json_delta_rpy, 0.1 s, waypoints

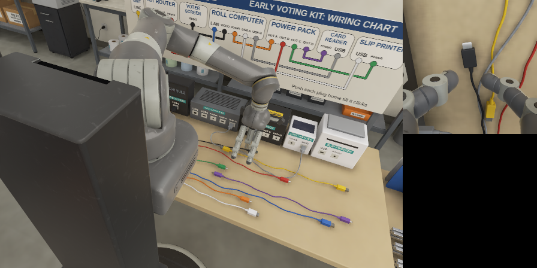R 557 -179 61, 2 -2 -100, -100 6 -2, 28, tips 0 -26 175, 30 125 157, 0 25 178, -30 124 157. Base. Camera -259 -246 775, 71 25 -66, 38 -92 6

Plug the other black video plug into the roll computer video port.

{"arm": {"position": {"x": -0.8, "y": -1.6, "z": -5.9}, "rotation": {"roll": 0.1, "pitch": 0.1, "yaw": 0.1}, "thumb": {"thumb_x": 0.0, "thumb_y": -0.1, "thumb_z": -0.1}, "index": {"index_x": 0.0, "index_y": -0.1, "index_z": 0.1}, "middle": {"middle_x": 0.0, "middle_y": 0.5, "middle_z": -0.4}, "ring": {"ring_x": 0.0, "ring_y": -1.1, "ring_z": 1.1}}}
